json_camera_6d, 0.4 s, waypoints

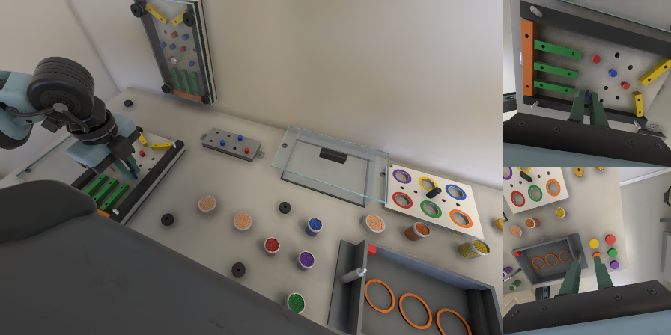R 428 156 192, 0 59 80, 91 32 -24, 26. L -277 9 472, 0 60 80, 38 -74 55, 11. Base. Camera 429, 0 -60 -80
{"right": {"position": [0.428, 0.156, 0.192], "rotation": [0.404, -0.736, 0.543, 0.915, 0.323, -0.241], "gripper": 0.026}, "left": {"position": [-0.277, 0.009, 0.472], "rotation": [-0.923, -0.312, 0.225, 0.385, -0.741, 0.551], "gripper": 0.011}, "base": [0.000, 0.000, 0.000]}

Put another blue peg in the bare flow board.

{"right": {"position": [0.429, 0.156, 0.192], "rotation": [0.404, -0.736, 0.543, 0.915, 0.323, -0.241], "gripper": 0.026}, "left": {"position": [-0.277, 0.014, 0.479], "rotation": [-0.923, -0.307, 0.232, 0.384, -0.743, 0.548], "gripper": 0.007}, "base": [0.000, 0.000, 0.000]}
